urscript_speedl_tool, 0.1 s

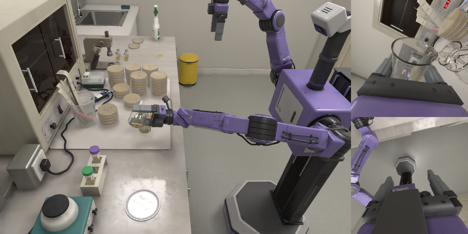R 184 346 1021, 0 100 0, -3 0 100, 94. L -147 611 781, -98 -13 -13, -16 96 24, 74. Camera 1655, 2 62 79, 100 -3 0

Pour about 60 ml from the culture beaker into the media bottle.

speedl(in_tool([0.000, 0.000, 0.000, 0.00, 0.00, 0.00]), a=5) # right
rq_move(0) # right
speedl(in_tool([0.012, -0.006, 0.007, 0.02, 0.01, 0.06]), a=5) # left
rq_move(81) # left
